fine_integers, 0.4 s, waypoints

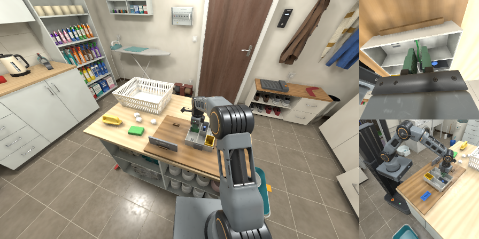R 579 99 90, 0 0 -100, 96 -29 0, 15. Base. Camera 22 172 675, 72 4 -69, 6 -100 0
57914,9886,8979,25225,18719,-42,1476,0,0,0

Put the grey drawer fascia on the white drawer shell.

56034,12777,12680,25222,18719,-9,3176,16,0,5
